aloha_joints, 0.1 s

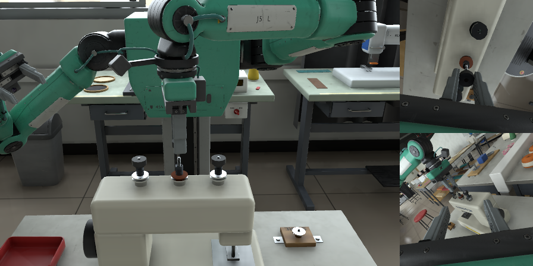R joints 5 50 29 133 -78 62 6, 470 -313 374, 63 76 -14, 67 -63 -39, 58. L joints 109 14 -96 81 108 -92 164, 609 -6 311, 0 0 -100, -99 -12 0, 23. Torso joints 575. Base. Camera 1195 15 576, -92 2 -39, 3 100 0
[1.907, 0.247, -1.670, 1.422, 1.893, -1.602, 2.857, 0.21, 0.091, 0.865, 0.507, 2.319, -1.367, 1.078, 0.106, 0.53, 0.575, 0.000, 0.000, 0.000]

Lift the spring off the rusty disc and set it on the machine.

[1.957, 0.315, -1.675, 1.495, 1.877, -1.589, 2.861, 0.11, 0.224, 0.989, 0.272, 2.381, -1.574, 1.002, 0.314, 0.27, 0.575, 0.000, 0.000, 0.000]
